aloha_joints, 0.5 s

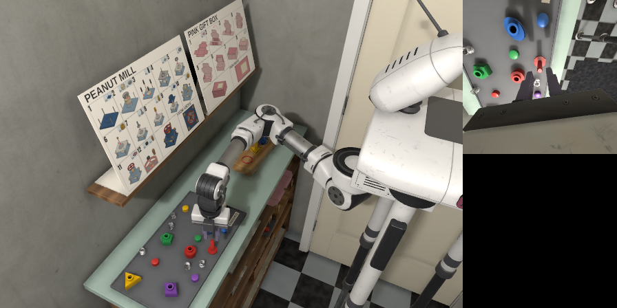R joints 30 99 -89 121 -82 87 -16, 591 213 90, 0 -1 -100, -95 -30 0, 26. Torso joints 614. Base. Camera 233 817 1015, 34 -69 -64, -90 -44 1
[0.519, 1.724, -1.546, 2.119, -1.426, 1.519, -0.279, 0.23, 0.614, 0.000, 0.000, 0.000]

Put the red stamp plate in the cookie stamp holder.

[0.513, 1.684, -1.622, 2.125, -1.500, 1.474, -0.271, 0.23, 0.614, 0.000, 0.000, 0.000]
